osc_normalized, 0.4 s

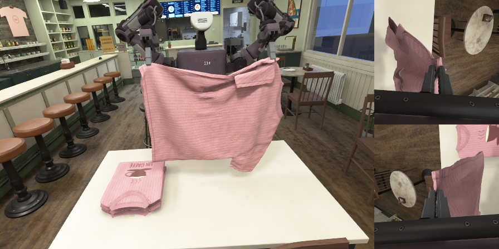R 524 -215 626, 56 3 -83, -83 -7 -56, 2. L 490 293 613, 56 4 -83, 83 5 56, 6. Base. Camera 1416 6 752, -90 -8 -42, -6 100 -7

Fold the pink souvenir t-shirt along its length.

[0.007, -0.041, 0.097, 0.011, -0.020, -0.017, 0.97, 0.013, 0.004, 0.062, -0.007, -0.013, 0.009, 0.92, 0.000, 0.000, 0.000]
